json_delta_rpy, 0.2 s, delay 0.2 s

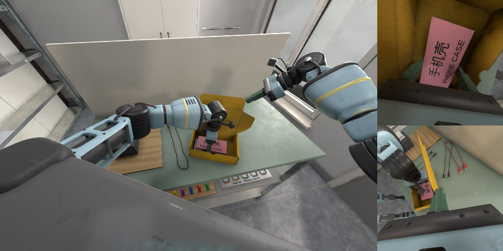R 641 -69 1112, 0 67 -74, 100 0 0, 0. L 525 56 889, -2 1 -100, -99 -13 1, 80. Base. Camera 115 27 1425, 66 23 -71, 33 -94 0

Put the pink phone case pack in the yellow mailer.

{"left": {"position": {"x": 0.1, "y": -0.2, "z": -0.4}, "grip": 0.84}}
